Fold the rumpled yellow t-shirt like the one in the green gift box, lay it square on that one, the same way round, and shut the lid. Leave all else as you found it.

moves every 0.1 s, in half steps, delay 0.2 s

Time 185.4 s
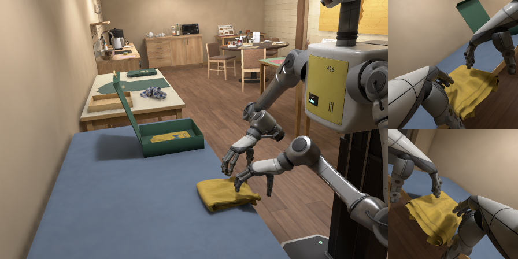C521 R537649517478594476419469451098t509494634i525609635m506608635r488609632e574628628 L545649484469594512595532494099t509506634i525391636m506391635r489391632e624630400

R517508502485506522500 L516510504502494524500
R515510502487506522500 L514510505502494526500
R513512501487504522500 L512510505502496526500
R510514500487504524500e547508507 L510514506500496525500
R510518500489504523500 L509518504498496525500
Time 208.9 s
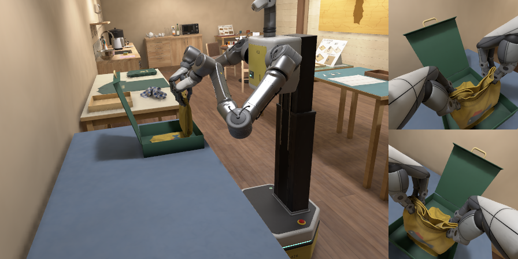C521 R474603645513598484406507466000t516538635i525553636m505555637r489551631e490595740 L481605618502595531599494513002t516465635i525448635m507446637r489448631e542609544

R509516502501500496500t507547473 L506516500501500496500t508449472
R504508501t507547473 L504508501t508448472
R502502500500500498500t507547473 L504502499500500498500t508448472
Rt507547473 L502498500t508448472
Rt507547473 Lt508448472m498517490
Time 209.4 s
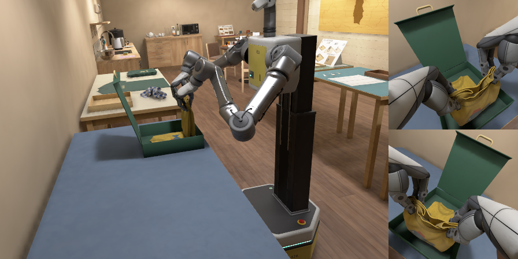C521 R476607646517597485406511467000t516538635i525553636m505555637r489551631e492598740 L483609618505595532599490513002t516465636i525448635m507446637r489448631e544611545

Rt507547473 Lt508448472
Rt507547473 Lt508448472
Rt507547473 Lt508448472
Rt507547473 Lt508448472
Rt507547473 Lt508448472
Rt507547473 Lt508448472
Rt507547473 Lt508448472
Rt507547473 Lt508448472
Rt507547473 Lt508448472
Rt507547473 Lt508448472
Rt507547473 Lt508448472
Rt507547473 Lt508448472
Rt507547473 Lt508448472
Rt507547473 Lt508448472
Rt507547473 Lt508448472
Rt507547473 Lt508448472
Rt507547473 Lt508448472
Rt507547473 Lt508448472
Rt507547473 Lt508448472
Rt507547473 Lt508448472
Rt507547473 Lt508448472
Rt507547473 Lt508448472
Rt507547473 Lt508448472
Rt507547473 Lt508448472
Rt507547473 Lt508448472
Rt507547473 Lt508448472
Rt507547473 Lt508448472
Rt507547473 Lt508448472
Rt507547473 Lt508448472
Rt507547473 Lt508448472
Rt507547473 Lt508448472
Rt507547473 Lt508448472
Rt507547473 Lt508448472
Rt507547473 Lt508448472
R504498501t507547473 Lt508448472
R509500502t507547473 L507498502t508448472
R511500503t507547473 L513500503502500500500t508448472
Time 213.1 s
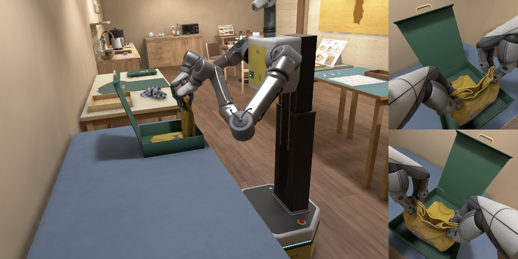C521 R476607646517597485406511467000t516538635i525553635m505555637r489551631e492598740 L482609618506595532599490513002t516465636i525448635m507446637r489448631e544611545

R515504502501500498500t507547473e499496504 L517504504501500498500t508448472
R519508503501500496500t507547473e498490509 L517508504501500496500t508448472
R509514502500500494500t507547473e499490513 L509516502502500493500t508448472
R496520499502500493500t507547473e497488511 L496522499502500493500t508448472
R483520496502500493500t507547473e497490505 L484520496502500493500t508448472
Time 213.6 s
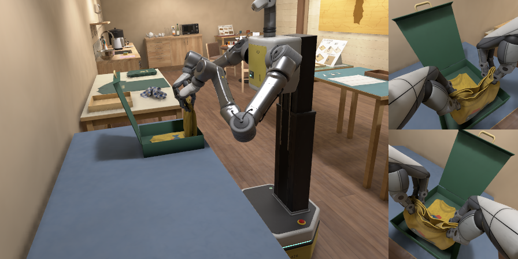C521 R478610646520597486407515467000t516538635i525553635m505555637r489551631e492597742 L485612619509594533598486513002t516465636i525448635m507446636r489448631e545613545

R476514494500500494500t507547473 L478514493500500494500t508448472
R473510492500498494500t507547473 L473508492500498494500t508448472
R473506492501498496500t507547473 L474506494501498496500t508448472
R471506493501500496500t507547473 L476506494501498496500t508448472
R473506492501500496500t507547473 L475508492501498496500t508448472
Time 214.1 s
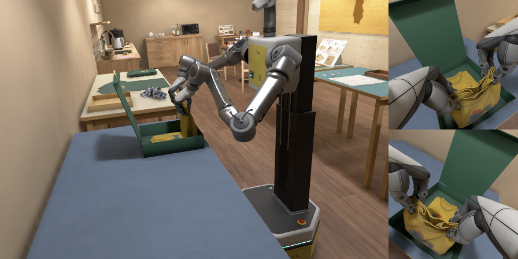C521 R471614645526596488408521466000t516538635i525553635m505555637r489551631e491595742 L478615617514593534597480513002t516465636i525448635m507446636r489448631e544613546

R474508494501498496500t507547473 L473510492501500496500t508448472
R474510494501500496500t507547473 L476510494501500496500t508448472
R476512494501500496500t507547473 L476510494501498496500t508448472
R476514494499500496500t507547473 L476512494501498496500t508448472
R476514494499500496500t507547473 L478514495501500496500t508448472
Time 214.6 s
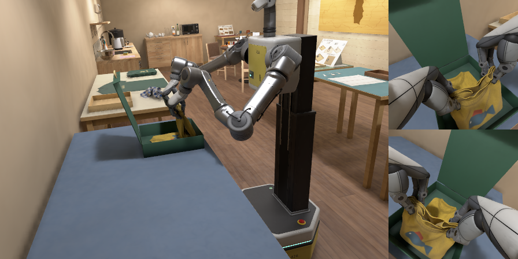C521 R465617643531595489409526466000t516538635i525553635m505555637r489551631e490594739 L472618615518592535596476514002t516465636i525448635m507446636r489448631e542611547

R476514494501498496500t507547473 L478514495500500494500t508448472
R476516494501498496500t507547473 L478514493500498494500t508448472
R476516494501500496500t507547473 L478514493501498496500t508448472
R478516495501500496500t507547473 L478516495501498496500t508448472
R480518495501500496500t507547473 L478516495501498496500t508448472
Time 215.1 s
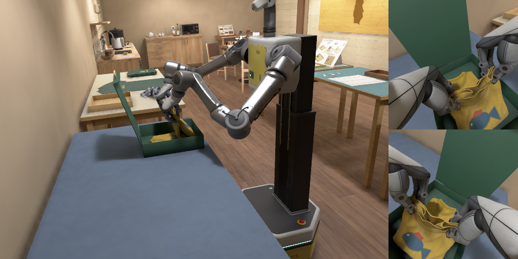C521 R457621641535593490411530466000t516538635i525553635m505555637r489551631e489594736 L465623614523590536594470514002t516465636i525448635m507446636r489448631e540610548

R478518495499500496500t507547473 L480518495501500496500t508448472
R478518495499500496500t507547473 L480518495501500496500t508448472
R480518495499500496500t507547473 L480518495t508448472
R480518495499498496500t507547473 L480518495499498496500t508448472
R480520495501498496500t507547474 L482518494499498496500t508448472
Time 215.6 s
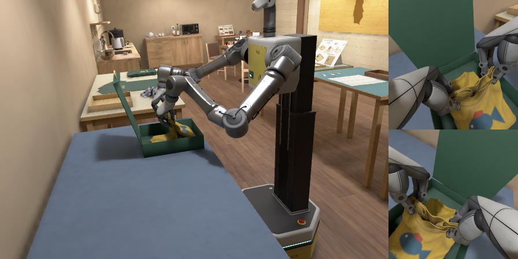C521 R451627640540591490413534465000t516538635i525553635m505555637r489551631e488595733 L459628612527589537593466514002t516465636i525448635m507446636r489448631e537609550

R482522494t507547474 L483518496499500496500t508448472
R482522494500500498500t507547473 L483520496499500496500t508448472
R483522496499500496500t507547473 L484520496t508448472
R483522496499500496500t507547473 L484522496501498498500t508448472
R484522496500500498500t507547473 L484522496501498496500t508448472
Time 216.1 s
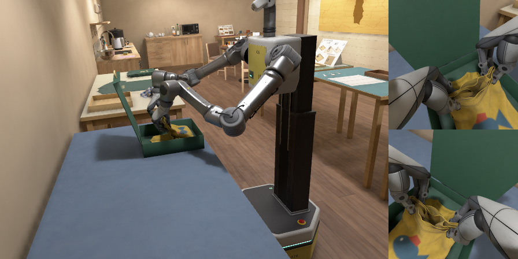C521 R445633638544589491415538464000t516538635i525553635m505555637r489551631e488596730 L454634611530588536592463515002t516465636i525448635m507446636r489448631e535609553

R487524497500500498500t507547473 L487524497t508448472
R487524497499500496500t507547473 L489522497499500496500t508448472
R489524497t507547473 L489520497t508448472
R493520498500500498500t507547473 L491518498500500498500t508448472
R496514499t507547473 L496514499500498498500t508448472
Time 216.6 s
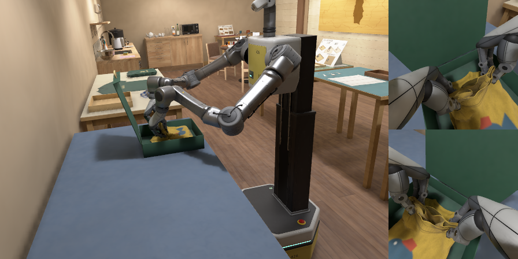C521 R441640637547588490416541464000t516538635i525553635m505555637r489551631e488597726 L450640610533587537590459515002t516465636i525448635m507446636r489448631e533608555

R498508499t507547473 L498508499t508448472
R500504500t507547473 Lt508448472
Rt507547473 L502500500t508448472
Rt507547473 Lt508448472
Rt507547473 Lt508448472
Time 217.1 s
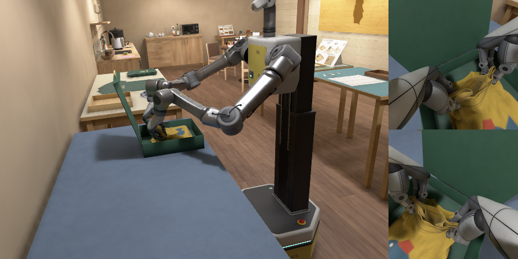C521 R440643637547588490416541464000t516538635i525553635m505555637r489551631e488598725 L448643610534587537590458516002t516465636i525448635m507446636r489448631e533609556

Rt507547473 Lt508448472
Rt507547473 Lt508448472
Rt507547473 Lt508448472
Rt507547473 Lt508448472
Rt507547473 Lt508448472
Rt507547473 Lt508448472
Rt507547473 Lt508448472
Rt507547473 Lt508448472
Rt507547473 Lt508448472
R502498500501500498500t507547473 Lt508448472
R502500500t507547473 L502500500t508448472
R500502498t507547473 L500502500500500498500t508448472
R498506499t507547473 L498506499t508448472
R496508499500502498500t507547473 L496508499t508448472
R496510499t507547473 L495510497500502498500t508448472
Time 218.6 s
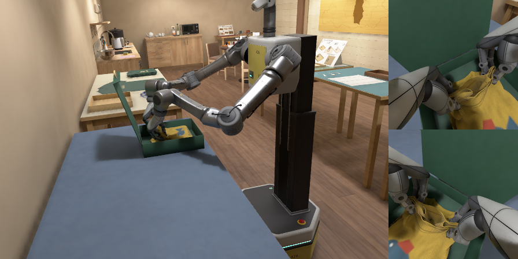C521 R440643637548587491417542464000t516538635i525553635m505555637r489551631e488598724 L448644610534586537589458516002t516465636i525448635m507446636r489448631e532609557

R496510499500500498500t507547473 L495510497t508448472
R494510500t507547473 L493510498500500498500t508448472
R493510498500502498500t507547473 L493510498500500498500t508448472
R493510498t507547473 L493510498t508448472
R493510498501500498500t507547473 L493510498500500498500t508448472
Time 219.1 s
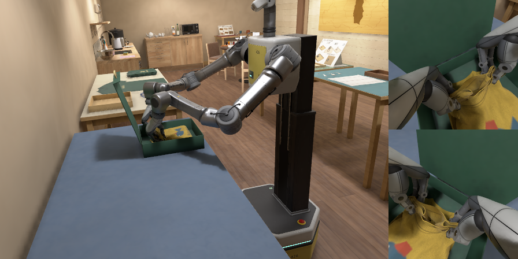C521 R438647636550586490418544465000t516538635i525553635m505555637r489551631e488599722 L446647609536586536589456515002t516465636i525448635m507446636r489448631e531608558

R493508498t507547473 L491510498t508448472
R495508497500502500500t507547473 L493510498t508448472
R496506499500502500500t507547473 L496508499500500500500t508448472
Rt507547473 Lt508448472
R500502500t507547473 L500504498500500500500t508448472
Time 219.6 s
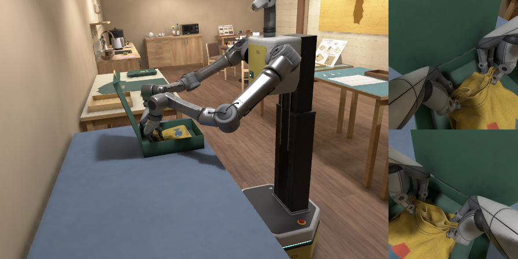C521 R436649636552585490418546466000t516538635i525553636m505555637r489551631e488599719 L444649609538585536588455515002t516465636i525448635m507446637r489448631e529607560

Rt507547473 Lt508448472
Rt507547473 Lt508448472
Rt507547473 L504504499t508448472
Rt507547473 Lt508448472
Rt507547473 Lt508448472
